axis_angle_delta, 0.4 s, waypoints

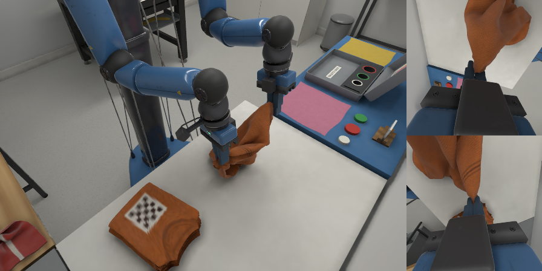R 522 -147 204, 19 3 -98, 97 -18 18, 5. L 534 75 241, 23 -4 -97, -97 0 -23, 7. Base. Camera 761 -463 738, -47 47 -75, 72 70 0

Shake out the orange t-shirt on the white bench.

right position: 2.8 0.9 6.8; rotation: 0.02 -0.88 0.48 8.7; gripper: 0.2
left position: 2.3 1.4 8.1; rotation: -0.17 -0.99 -0.01 8.8; gripper: 0.6
base: 0.0 0.0 0.0
